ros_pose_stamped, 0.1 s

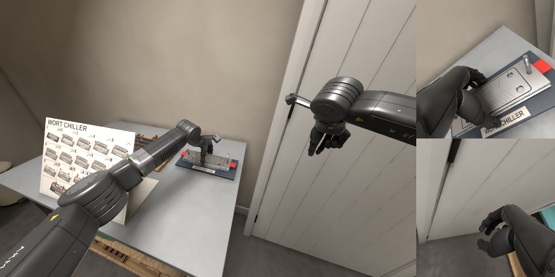R 589 -352 193, 0 1 -100, 56 -83 0, 14, tips 15 32 124, 24 61 126, 6 61 125, -10 40 66, -22 39 60. L 733 13 43, -3 -6 -100, -94 34 0, 84, tips 15 3 125, 21 -96 126, 4 -96 125, -13 -96 122, -28 -96 107. Base. Head 1 18. Camera 210 -1 476, 85 1 -53, 1 -100 0
right_pose: {position: {x: 0.5890, y: -0.3519, z: 0.1925}, orientation: {x: -0.956, y: -0.294, z: -0.002, w: 0.002}}
right_gripper: {position: 0.0140}
right_thumb: {thumb_x: 0.0153, thumb_y: 0.0323, thumb_z: 0.1240}
right_index: {index_x: 0.0239, index_y: 0.0612, index_z: 0.1255}
right_middle: {middle_x: 0.0060, middle_y: 0.0614, middle_z: 0.1250}
right_ring: {ring_x: -0.0102, ring_y: 0.0400, ring_z: 0.0658}
right_little: {little_x: -0.0216, little_y: 0.0393, little_z: 0.0597}
left_pose: {position: {x: 0.7333, y: 0.0131, z: 0.0428}, orientation: {x: 0.572, y: -0.819, z: 0.019, w: 0.029}}
left_gripper: {position: 0.0845}
left_thumb: {thumb_x: 0.0151, thumb_y: 0.0033, thumb_z: 0.1246}
left_index: {index_x: 0.0208, index_y: -0.0960, index_z: 0.1257}
left_middle: {middle_x: 0.0043, middle_y: -0.0964, middle_z: 0.1252}
left_ring: {ring_x: -0.0127, ring_y: -0.0963, ring_z: 0.1219}
left_little: {little_x: -0.0278, little_y: -0.0961, little_z: 0.1065}
base: {forward: 0.0000, left: 0.0000, turn_left: 0.000}
head: {pan: 0.011, tilt: 0.320}

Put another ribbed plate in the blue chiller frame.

right_pose: {position: {x: 0.5892, y: -0.3520, z: 0.1925}, orientation: {x: -0.956, y: -0.294, z: -0.002, w: 0.002}}
right_thumb: {thumb_x: 0.0156, thumb_y: 0.0316, thumb_z: 0.1240}
right_middle: {middle_x: 0.0060, middle_y: 0.0613, middle_z: 0.1250}
right_ring: {ring_x: -0.0102, ring_y: 0.0401, ring_z: 0.0660}
right_little: {little_x: -0.0213, little_y: 0.0394, little_z: 0.0597}
left_pose: {position: {x: 0.7336, y: 0.0132, z: 0.0584}, orientation: {x: 0.572, y: -0.819, z: 0.019, w: 0.029}}
left_gripper: {position: 0.0846}
left_thumb: {thumb_x: 0.0152, thumb_y: 0.0032, thumb_z: 0.1246}
left_index: {index_x: 0.0207, index_y: -0.0967, index_z: 0.1257}
left_middle: {middle_x: 0.0044, middle_y: -0.0966, middle_z: 0.1252}
left_ring: {ring_x: -0.0126, ring_y: -0.0962, ring_z: 0.1219}
left_little: {little_x: -0.0278, little_y: -0.0969, little_z: 0.1062}
